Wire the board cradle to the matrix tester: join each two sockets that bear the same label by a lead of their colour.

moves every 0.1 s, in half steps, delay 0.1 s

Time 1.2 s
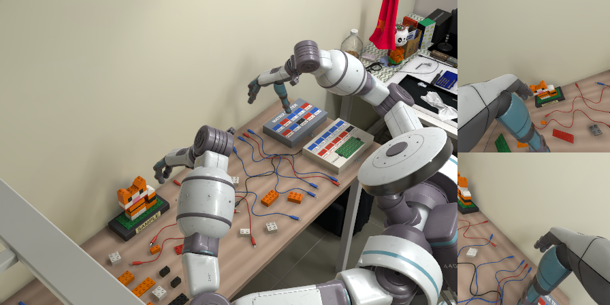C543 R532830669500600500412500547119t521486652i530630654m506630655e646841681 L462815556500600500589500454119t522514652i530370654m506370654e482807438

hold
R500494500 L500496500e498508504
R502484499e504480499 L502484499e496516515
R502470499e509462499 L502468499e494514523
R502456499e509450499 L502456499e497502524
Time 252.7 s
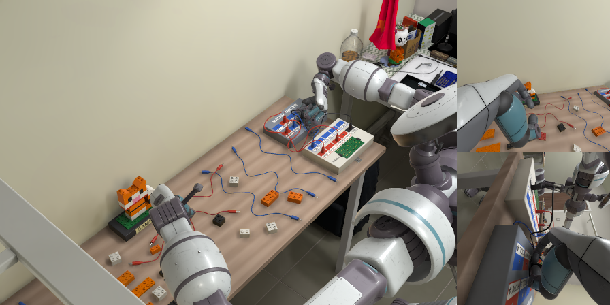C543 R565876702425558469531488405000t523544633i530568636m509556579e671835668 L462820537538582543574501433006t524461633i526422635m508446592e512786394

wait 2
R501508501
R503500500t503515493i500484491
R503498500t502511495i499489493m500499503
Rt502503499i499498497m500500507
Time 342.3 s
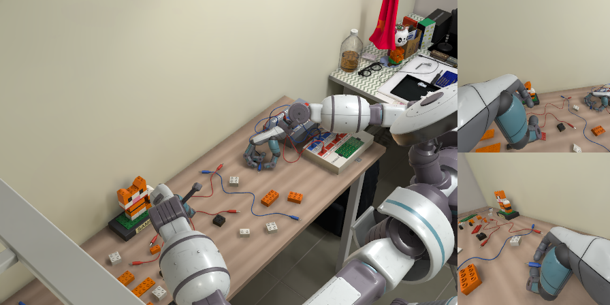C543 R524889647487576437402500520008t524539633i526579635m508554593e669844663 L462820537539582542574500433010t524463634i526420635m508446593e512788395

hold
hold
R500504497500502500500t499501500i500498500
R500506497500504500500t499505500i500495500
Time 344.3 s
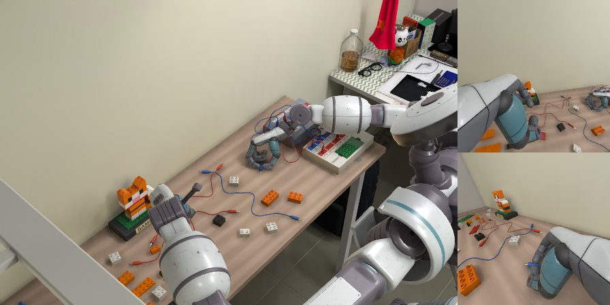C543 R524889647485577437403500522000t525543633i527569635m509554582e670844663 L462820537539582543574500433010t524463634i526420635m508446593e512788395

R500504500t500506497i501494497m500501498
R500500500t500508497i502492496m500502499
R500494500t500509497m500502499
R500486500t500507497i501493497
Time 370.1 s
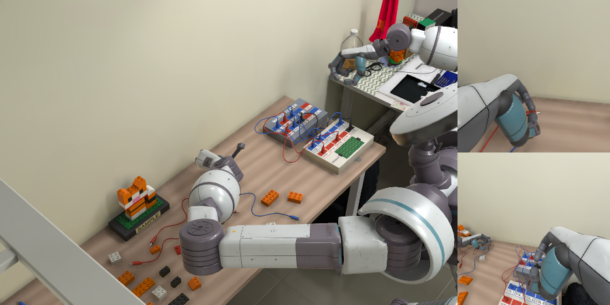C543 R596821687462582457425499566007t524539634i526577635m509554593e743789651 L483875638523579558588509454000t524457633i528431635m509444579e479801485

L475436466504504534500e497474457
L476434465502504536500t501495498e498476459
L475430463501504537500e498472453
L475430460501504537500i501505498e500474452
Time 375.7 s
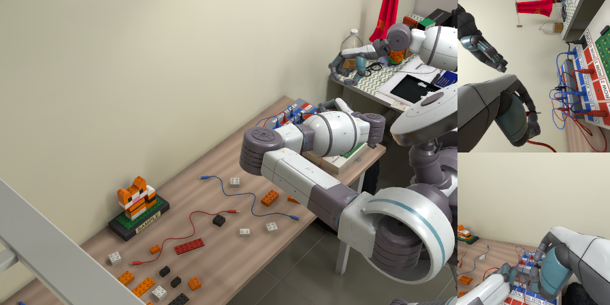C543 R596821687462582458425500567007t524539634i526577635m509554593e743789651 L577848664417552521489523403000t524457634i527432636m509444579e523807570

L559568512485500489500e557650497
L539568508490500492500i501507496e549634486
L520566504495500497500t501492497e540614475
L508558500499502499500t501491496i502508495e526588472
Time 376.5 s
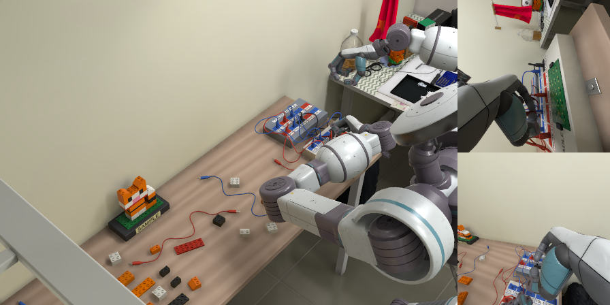C543 R596820687462582458425499566007t524539634i526577635m509554593e743789651 L588871666422561515491513401000t524456634i527432636m509444578e536844565

L500510500t501493497i502507496e506520492
L499506499t501492496i502508495e505516493
Lt501491496i502509495
L500504500t501490496i501510495
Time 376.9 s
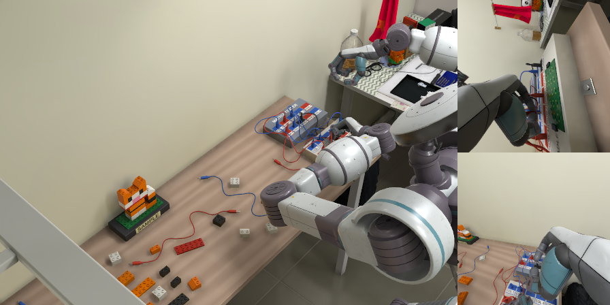C543 R596820687462582458425499566007t524539634i526577635m509554593e743789651 L588873666422561515491513401000t524456634i528432636m509444578e536847564

Lt501489495
hold
hold
L502506496
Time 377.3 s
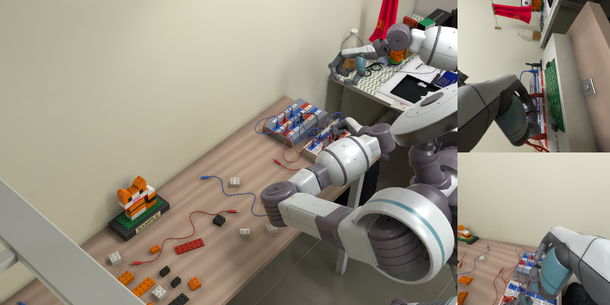C543 R596820687462582458425499566007t524539634i526577635m509554593e743789651 L588873666422561515491513401000t524456634i527431636m509444578e536847564

L502508493496500501500
L503512495
L503512497
L503514497
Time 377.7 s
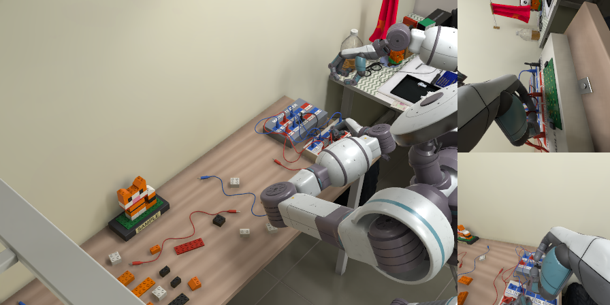C543 R596820687462582458425499566007t524539634i526577635m509554593e743789651 L588874665422561514492512401000t524456634i527431636m509444578e537847563

L501514499
hold
hold
hold
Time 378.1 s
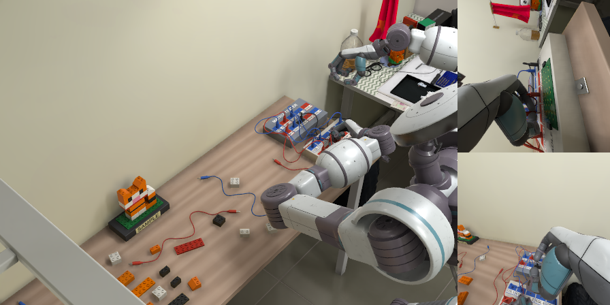C543 R596820687462582458425499566007t524539634i526577635m509554593e743789651 L588875665422561514492513401000t524456634i527431636m509444578e537848563

L501506499
L501502499
L500500500496502504500
L499500501
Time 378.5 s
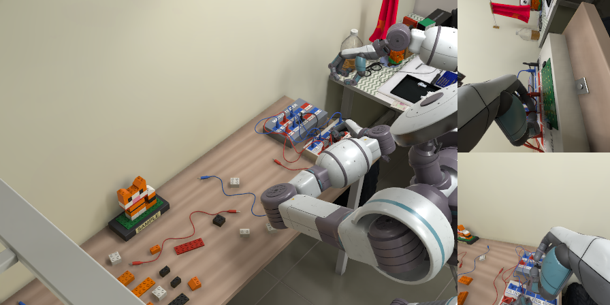C543 R596821687462582458425500566007t524539634i526577635m509554593e743789651 L588875665422561514492512401000t524456634i527431636m509444578e537848563

L501504501497502505500
L500510500
L500512500
L500514500
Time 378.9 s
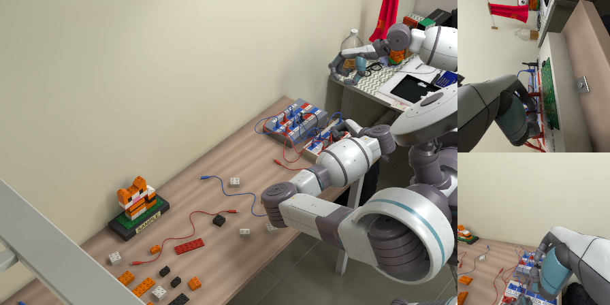C543 R596820687462582458425499566007t524539634i526577635m509554593e743789651 L588874666421560514491511401000t524456634i527431636m509444578e537848563

hold
hold
hold
hold
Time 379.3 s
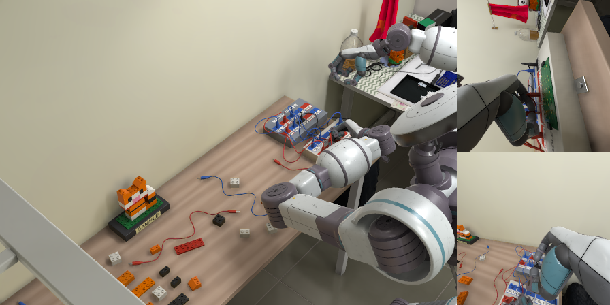C543 R596820687462582458425499566007t524539634i526577635m509554593e743789651 L588875666421560514491512401000t523456633i527431637m509444578e537848563

L500508500
L500504500
L501500499
L502498496499500501500
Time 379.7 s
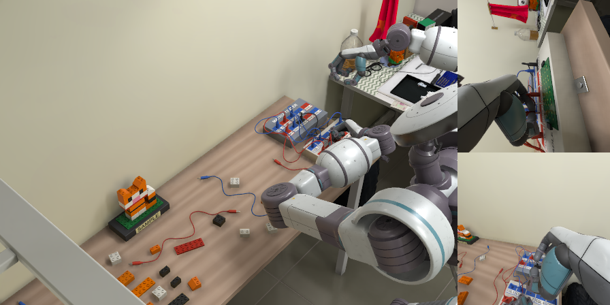C543 R596820687462582458425499566007t524539634i526577635m509554593e743789651 L588875666421560514491511401000t523456633i527431637m509444578e537848563

L504502496
L504508496
L503510497
L501512499
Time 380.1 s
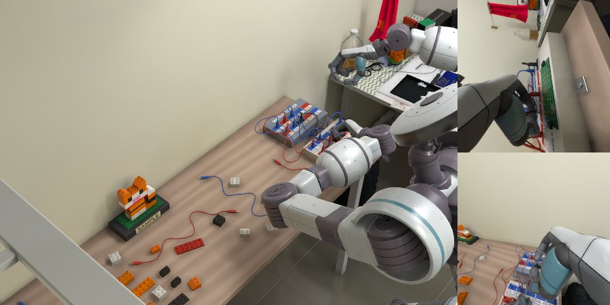C543 R596820687462582458425499566007t524539634i526577635m509554593e743789651 L588875665421560513492511401000t524456634i527431637m509444578e537848563

hold
hold
hold
L503504500e497488505
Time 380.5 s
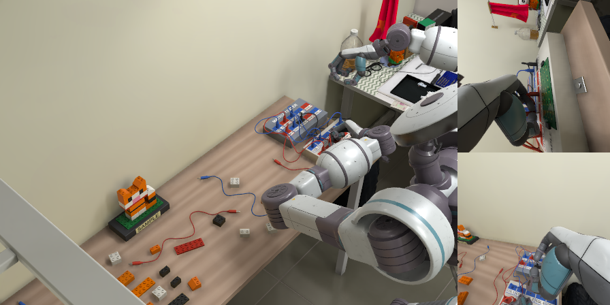C543 R596820687462582458425499566007t524539634i526577635m509554593e743789651 L588875665422561513492512401000t523456634i527431637m509444578e537849563

L503500500497502505500e498488507
L501502501495502507500e504498504
L501508501497502508500e510512499
L501512501e510520493
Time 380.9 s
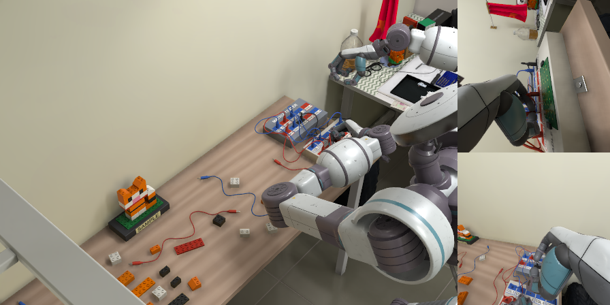C543 R596820687462582458425499566007t524539634i526577635m509554593e743789651 L588875665420559513492510401000t523456634i527431637m509444578e538848564

L501514501e510522491
L500514500497502503500e507516493
hold
hold
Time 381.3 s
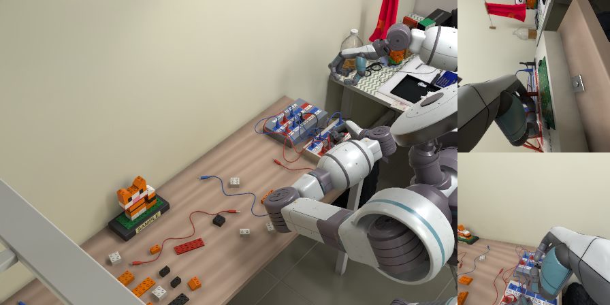C543 R596820687462582458425499566007t524539634i526577635m509554593e743789651 L588876665420558513492510401000t523456634i527431637m509444578e540852562

hold
Lt503488494i503512493m500500501
Lt503485492i503516490
L503510500t503484492i503516490
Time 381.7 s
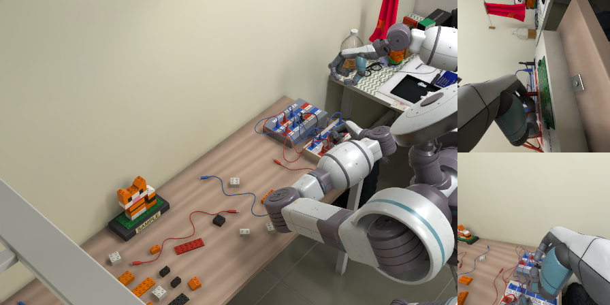C543 R596820687462582458425499566007t524539634i526577635m509554593e743789651 L587876665420558512492510401000t524456634i529431636m509444579e540852562

hold
L507516499
hold
L504516499m500500499
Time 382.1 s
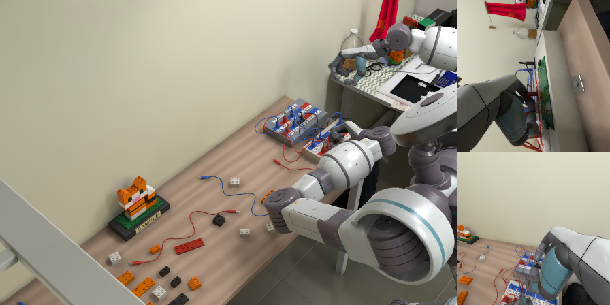C543 R596820687462582458425499566007t524539634i526577635m509554593e743789651 L588876665420558513492510401000t522455633i528431636m509444579e540852562

hold
hold
hold
L506512500
L507510499
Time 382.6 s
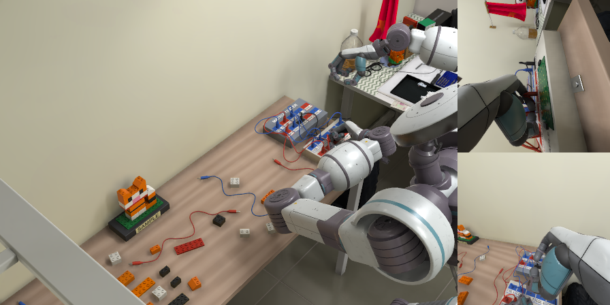C543 R596820687462582458425499566007t524539634i526577635m509554593e743789651 L588876665420558513492511401000t522455633i528431636m509444578e540852562

L509510498
L511512498
L511516498
L511518498
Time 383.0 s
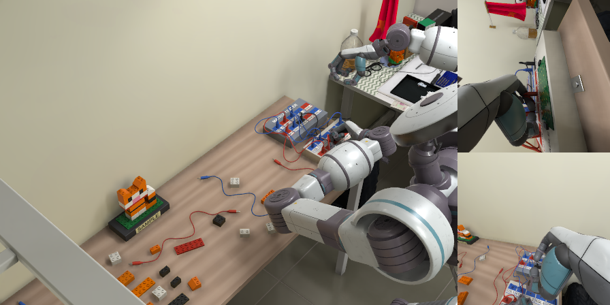C543 R596820687462582458425499566007t524539634i526577635m509554593e743789651 L588876665420558512493511401000t522455633i528431636m509444578e540853562

L511518498
hold
hold
hold
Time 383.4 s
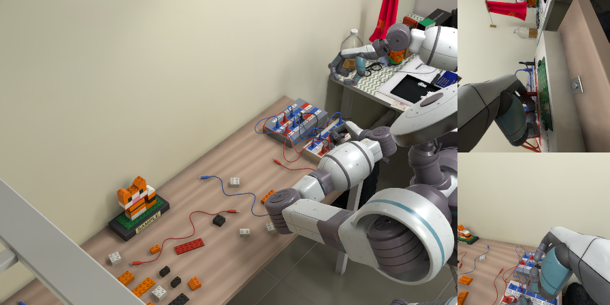C543 R596820687462582458425499566007t524539634i526577635m509554593e743789651 L588876665420559512493511401000t522455633i527431636m509444578e541853562

L507512499
L506508500494504505500
L504506502494496505500
L503504503497486505500
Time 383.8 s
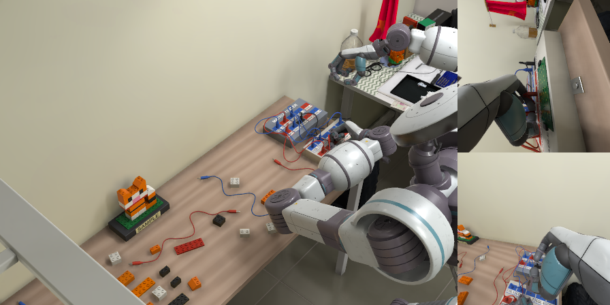C543 R596820687462582458425499567007t524539634i526577635m509554593e744790651 L588876665420559510495510401000t522455634i528431636m509444578e542853563

L503504503497478505500
L504504502498476504500e540496526
L504506502497482503500
L506506500499492501500
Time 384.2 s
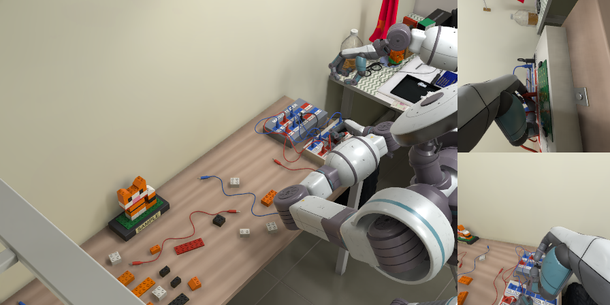C543 R596820687462582458425499567007t524539634i526577635m509554593e744789651 L588877665418558497510509401000t522455634i528431636m509444578e549853567

L504508499
L503510500
hold
hold
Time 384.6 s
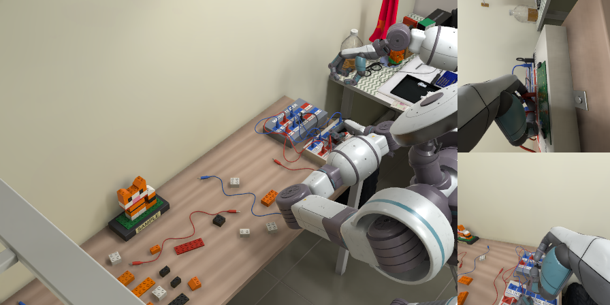C543 R596820687462582458425499566007t524539634i526577635m509554593e743789651 L588877665418557496511509401000t522455633i528431637m509444578e549853567

hold
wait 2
L503504500
L500502500
Lt504489494i501511493m500501504
